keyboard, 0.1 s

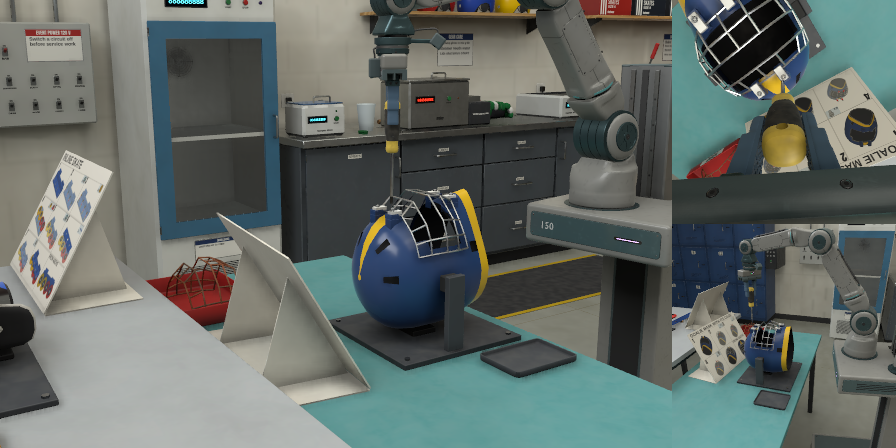R 107 122 1488, 0 100 0, 0 0 -100, 31. Base. Camera 1331, 0 22 98, 100 1 0

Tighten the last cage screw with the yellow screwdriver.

> f1 w1 x9
